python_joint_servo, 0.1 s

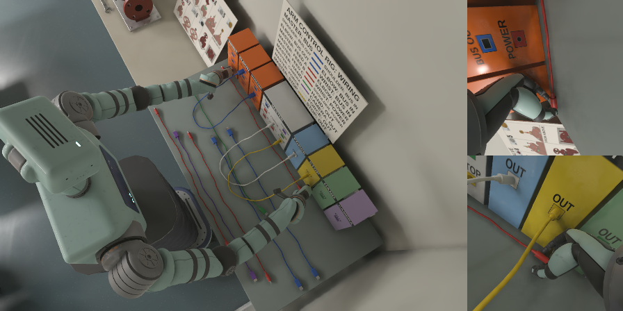R joints 35 21 -13 56 50 -48 19, 614 -234 835, 9 26 -96, 100 1 10, 18, tips 13 17 104, 13 61 105, 5 36 63. L joints 35 24 -19 51 -11 -48 21, 619 409 839, 18 74 -64, -97 24 0, 12, tips 12 -22 105, 13 -56 105, 6 -37 62. Torso joints 345. Base. Camera 247 -331 2058, 16 28 -95, 87 -49 1
right.servo_j([0.604, 0.363, -0.221, 0.984, 0.872, -0.837, 0.331])
right.gripper.move(0.018)
right.move_thumb(0.013, 0.017, 0.104)
right.move_index(0.013, 0.061, 0.105)
right.move_middle(0.005, 0.036, 0.063)
left.servo_j([0.607, 0.414, -0.331, 0.884, -0.192, -0.833, 0.364])
left.gripper.move(0.012)
left.move_thumb(0.012, -0.022, 0.105)
left.move_index(0.013, -0.056, 0.105)
left.move_middle(0.006, -0.037, 0.062)
torso.move(0.345)
base.move(0.000, 0.000, 0.000)

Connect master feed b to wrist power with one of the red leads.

right.servo_j([0.645, 0.362, -0.222, 0.933, 0.907, -0.913, 0.354])
right.gripper.move(0.005)
right.move_thumb(0.014, 0.028, 0.102)
right.move_index(0.014, 0.051, 0.103)
right.move_middle(0.005, 0.036, 0.060)
left.servo_j([0.617, 0.407, -0.338, 0.842, -0.218, -0.803, 0.382])
left.move_thumb(0.013, -0.022, 0.104)
left.move_index(0.013, -0.057, 0.105)
